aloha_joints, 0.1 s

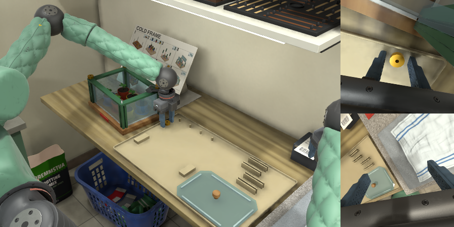R joints 113 80 -86 106 -80 93 -134, 679 -559 308, 31 14 -94, -27 -94 -23, 110. L joints 117 37 -129 103 108 -64 152, 780 183 19, 0 -1 -100, 99 11 0, 42. Torso joints 550. Base. Camera -43 -835 920, 53 64 -55, 77 -64 0
[2.046, 0.640, -2.254, 1.806, 1.877, -1.119, 2.645, 0.38, 1.967, 1.402, -1.504, 1.854, -1.395, 1.630, -2.343, 1.00, 0.550, 0.000, 0.000, 0.000]

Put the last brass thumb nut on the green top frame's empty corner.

[2.045, 0.638, -2.253, 1.805, 1.878, -1.120, 2.645, 0.02, 1.967, 1.402, -1.504, 1.853, -1.395, 1.630, -2.343, 1.00, 0.550, 0.000, 0.000, 0.000]
